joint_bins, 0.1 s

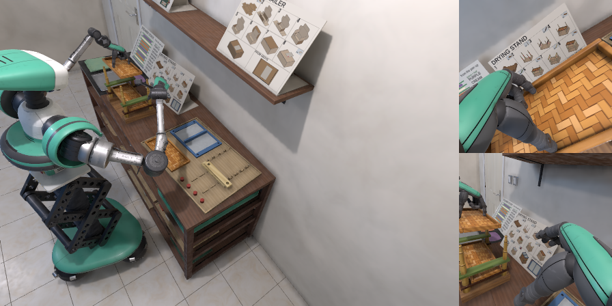R joints 64 51 -45 110 -100 47 -150, 531 -55 393, 10 64 -77, 84 36 41, 96, tips 15 -12 123, 21 106 124, 4 106 125, -13 107 122, -28 104 102. L joints 64 40 -18 73 56 -89 -3, 620 347 335, -1 -12 -99, -98 20 -1, 61, tips 16 10 124, 16 -88 126, 7 -43 74, -10 -40 66, -22 -39 60. Torso joints 299. Base. Camera -203 -1029 1191, 59 36 -72, 62 -78 12

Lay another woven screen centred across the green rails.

128 128 128 128 128 128 128 255 128 128 128 128 128 128 128 128 128 128 128 128 128 128 128 123 128 126 130 124 133 127 255 128 128 128 128 128 128 128 128 128 128 128 128 128 128 128 128 128 128 128
